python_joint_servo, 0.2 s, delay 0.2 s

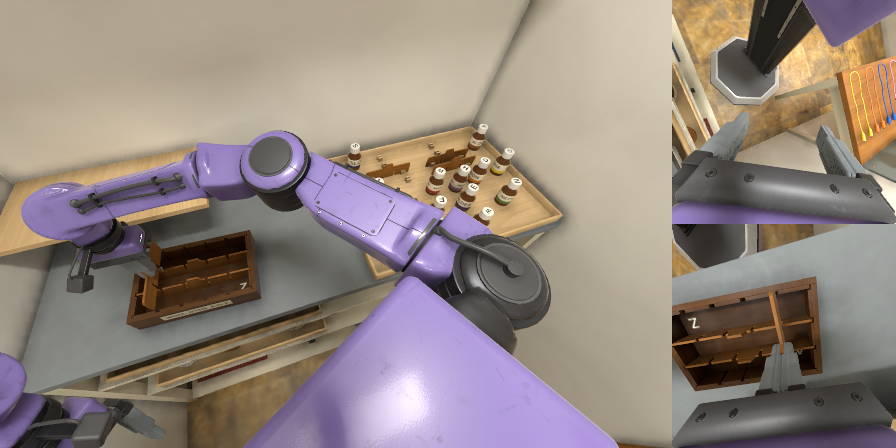R joints 96 -6 73 52 -45 -96 113, 564 70 110, 0 0 -100, 48 88 0, 3. L joints 167 0 10 139 22 -68 66, 239 200 165, -50 1 -86, -54 77 32, 94. Torso joints 734. Base. Head -44 55. Camera 102 -50 639, 41 -40 -82, -69 -72 0
right.servo_j([1.669, -0.111, 1.275, 0.899, -0.793, -1.677, 1.979])
right.gripper.move(0.003)
left.servo_j([2.917, 0.000, 0.176, 2.425, 0.382, -1.193, 1.151])
left.gripper.move(0.094)
torso.move(0.734)
base.move(0.000, 0.000, 0.000)
head.move(-0.768, 0.963)

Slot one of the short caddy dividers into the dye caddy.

right.servo_j([1.664, -0.111, 1.270, 0.896, -0.798, -1.667, 1.972])
right.gripper.move(0.000)
